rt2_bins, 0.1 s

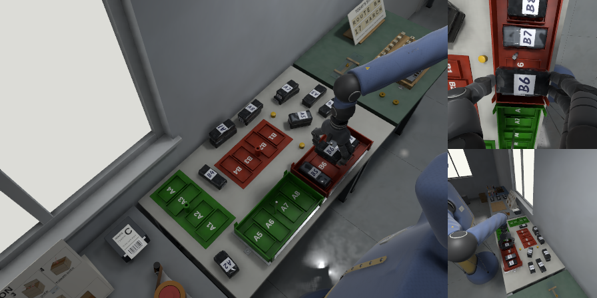R 531 -342 133, 0 0 -100, -99 -12 0, 100, tips 0 -62 177, 15 61 178, -15 61 178. Base. Camera 153 425 1402, 44 -31 -84, -64 -76 -6

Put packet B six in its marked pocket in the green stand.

0 128 128 113 128 128 128 111 128 128 128 128 128 128 128 128 128 128 128 128
